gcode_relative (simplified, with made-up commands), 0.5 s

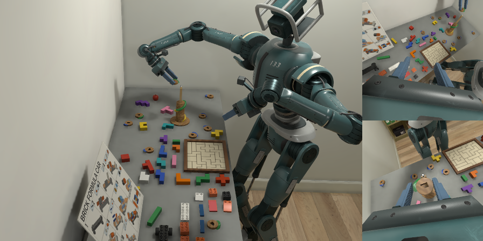R 362 -423 237, -60 43 -67, 58 81 0, 49. L 419 235 394, 24 -66 -71, -94 -34 0, 62. Base. Camera 1164 1367 1135, -37 -78 -50, -91 41 3

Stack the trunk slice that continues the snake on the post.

T1 G91 G1 X-27.5 Y19.3 Z-10.9 A0.0 B0.0 C0.0 S43.4
